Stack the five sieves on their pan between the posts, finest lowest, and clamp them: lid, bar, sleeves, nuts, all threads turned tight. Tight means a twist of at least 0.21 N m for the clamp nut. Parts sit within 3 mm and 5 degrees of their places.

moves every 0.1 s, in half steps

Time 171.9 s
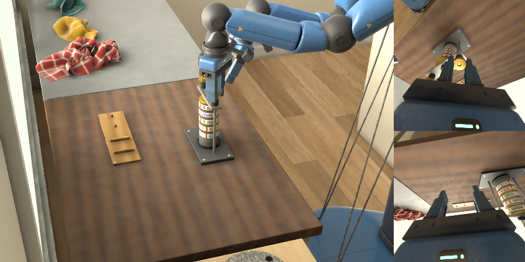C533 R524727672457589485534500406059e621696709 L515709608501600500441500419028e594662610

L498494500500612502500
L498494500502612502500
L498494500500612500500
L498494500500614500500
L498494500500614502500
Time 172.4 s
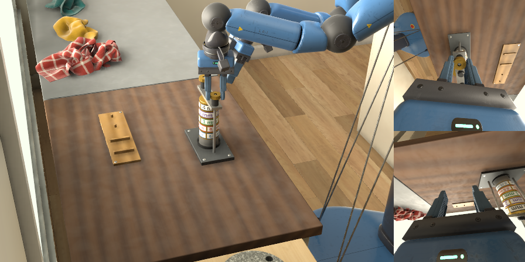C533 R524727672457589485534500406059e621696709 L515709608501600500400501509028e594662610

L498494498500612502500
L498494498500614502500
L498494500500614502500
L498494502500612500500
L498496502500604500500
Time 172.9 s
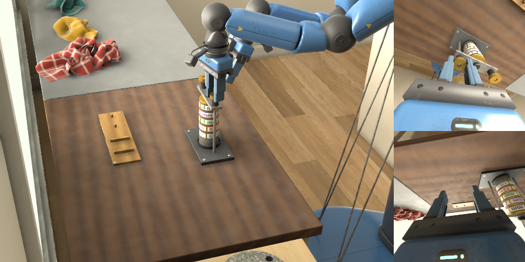C533 R524727672457589485534500406059e621696709 L515709608501600500456500590029e594662610

L500496502500568502500
L500496502500526502500
hold
hold
L500496502500502500513
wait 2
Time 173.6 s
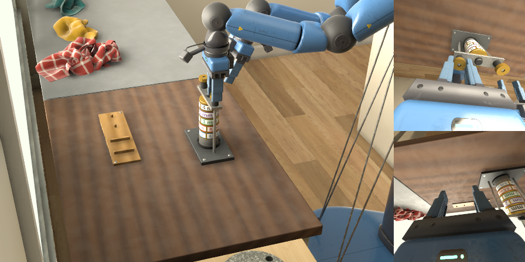C533 R524727672457589485534500406059e621696709 L515709608500600500475500597029e594662610

hold
L502500500
hold
L502500498
L502486500
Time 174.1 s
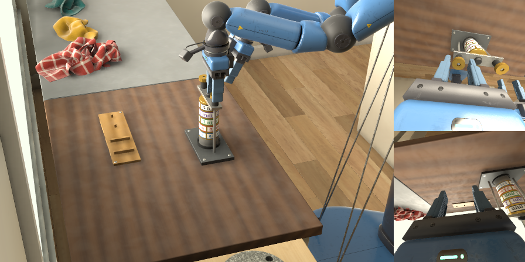C533 R524727672457589485534500406059e621696709 L515708608500600500476500597042e594662610

L502472500
L507462493500496502500
L514464484501490506500
L523480473500482512500
L529496462498476516500
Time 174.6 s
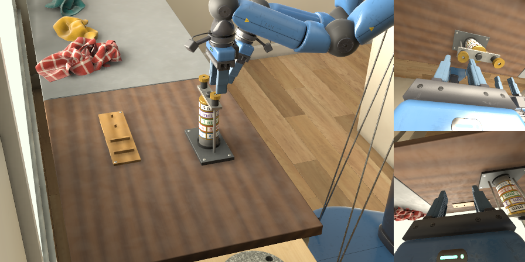C533 R524727672457589485534500406059e621696709 L517701605495600500468499595042e597666608

L531506460498472518500
L529508462501470520500
L528510464501470520500
L524510467501472520500
L524510467503472520500
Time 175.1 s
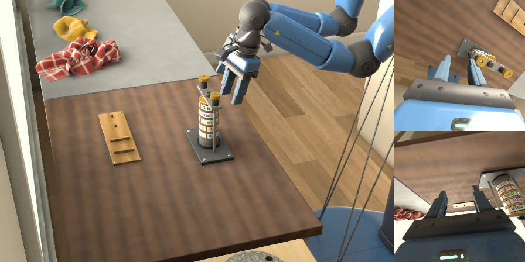C533 R524727672457589485534500406059e621696709 L525703595476597496445490583042e611679605

L526510466503472520500
L528512464503472520500
L527512462503472520500
L524510467503476520500
L521508473504482516500
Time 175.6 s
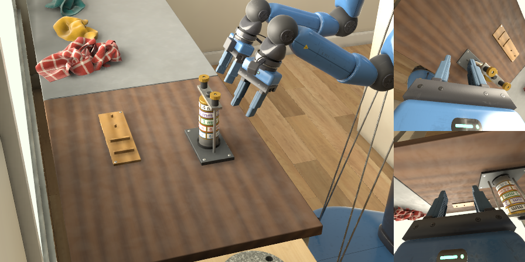C533 R524727672457589485534500406059e621696709 L532706585460591490429476566042e626688604

L518508480503488510500
L512506484501492506500
hold
L502500498
hold
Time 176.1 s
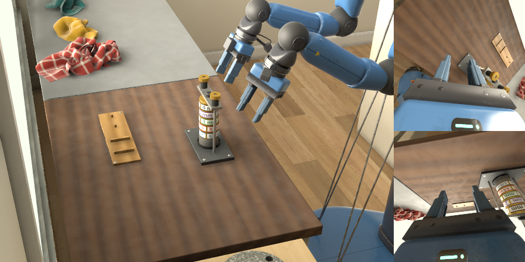C533 R524727672457589485534500406059e621696709 L535707582456589489426471560042e631690603

hold
L500500500
hold
hold
hold
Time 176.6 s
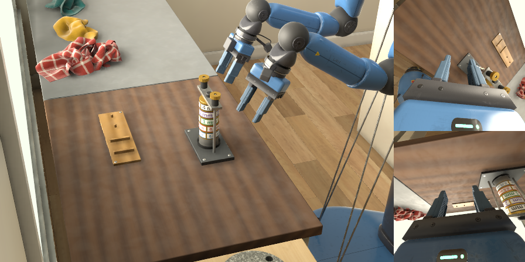C533 R524727672457589485534500406059e621696709 L535707582456589489426471561042e631690603

hold
hold
hold
hold
hold
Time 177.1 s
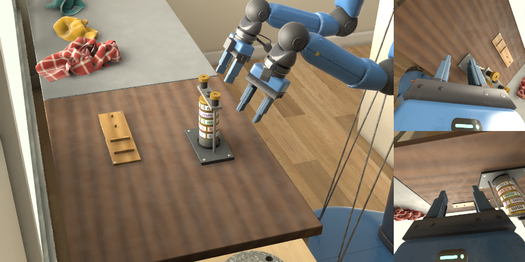C533 R524727672457589485534500406059e621696709 L535707582456589489426471561042e631690603

done
